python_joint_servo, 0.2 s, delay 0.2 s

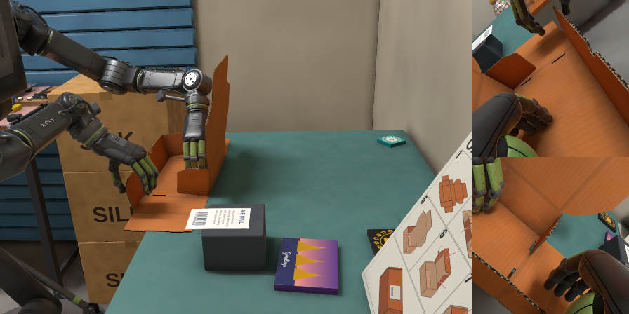R joints 54 35 -84 122 17 -87 82, 421 -77 832, 7 0 -100, 100 4 7, 48, tips 15 15 124, 21 78 126, 4 78 125, -13 79 122, -27 81 109. L joints 46 30 -46 72 83 -75 -65, 514 138 796, 1 -2 -100, -5 100 -2, 84, tips 16 4 124, 21 -94 126, 4 -96 125, -12 -96 122, -27 -96 107. Torso joints 416. Base. Camera 759 -1042 1297, -10 92 -38, 99 9 -5
right.servo_j([0.944, 0.619, -1.466, 2.137, 0.289, -1.514, 1.439])
right.gripper.move(0.048)
right.move_thumb(0.015, 0.015, 0.124)
right.move_index(0.021, 0.078, 0.126)
right.move_middle(0.004, 0.078, 0.125)
right.move_ring(-0.013, 0.079, 0.122)
right.move_little(-0.027, 0.081, 0.109)
left.servo_j([0.804, 0.515, -0.809, 1.254, 1.447, -1.301, -1.130])
left.gripper.move(0.084)
left.move_thumb(0.016, 0.004, 0.124)
left.move_index(0.021, -0.094, 0.126)
left.move_middle(0.004, -0.096, 0.125)
left.move_ring(-0.012, -0.096, 0.122)
left.move_little(-0.027, -0.096, 0.107)
torso.move(0.416)
base.move(0.000, 0.000, 0.000)

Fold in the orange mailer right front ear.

right.servo_j([0.988, 0.544, -1.452, 1.938, 0.270, -1.362, 1.359])
right.move_thumb(0.015, 0.015, 0.125)
right.move_ring(-0.012, 0.079, 0.122)
right.move_little(-0.028, 0.081, 0.109)
left.servo_j([0.790, 0.512, -0.807, 1.231, 1.456, -1.293, -1.157])
left.gripper.move(0.069)
left.move_thumb(0.015, -0.002, 0.125)
left.move_middle(0.004, -0.095, 0.126)
torso.move(0.415)
